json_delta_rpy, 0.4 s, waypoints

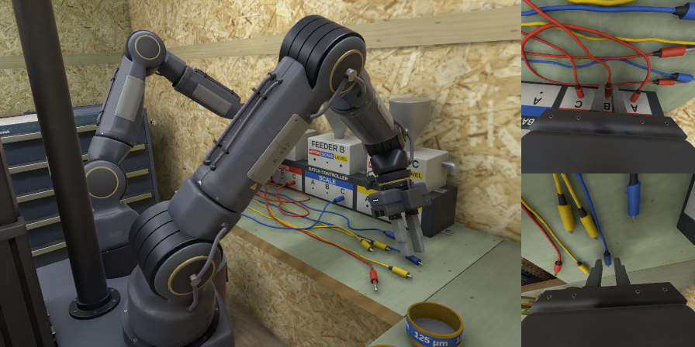R 493 -320 808, -9 -41 -91, 98 -22 0, 22. L 568 196 817, 43 0 -90, -1 100 0, 12. Base. Camera -126 -678 1180, 56 77 -30, 80 -60 -5

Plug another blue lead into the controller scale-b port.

{"right": {"position": {"x": -0.4, "y": -0.4, "z": -12.7}}, "left": {"position": {"x": 19.0, "y": 0.5, "z": 1.6}, "rotation": {"roll": 0.0, "pitch": -1.1, "yaw": 0.0}, "grip": 0.00}, "base": {"forward": 0.1, "left": 0.0, "turn_left": 0.0}}
